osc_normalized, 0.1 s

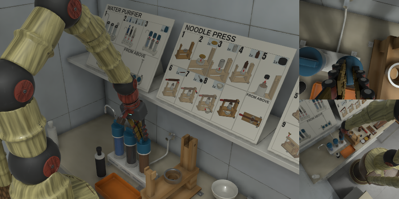R 502 171 242, 29 3 -96, 35 -93 8, 12. Camera -119 -680 992, 54 69 -48, 79 -61 -1

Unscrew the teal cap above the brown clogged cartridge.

[0.000, 0.000, 0.000, -0.094, -0.015, 0.314, 1.00]
